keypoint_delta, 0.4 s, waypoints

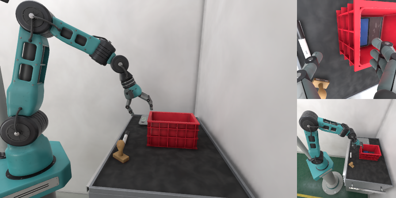R -29 197 674, 41 90 14, 91 -41 -6, 79, tips 0 -48 122, 19 46 123, 0 46 123, -19 47 123. Camera 350, 0 21 98, 100 -2 0

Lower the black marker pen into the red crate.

R421582499462500502479520505t500500500i500500500r500500500
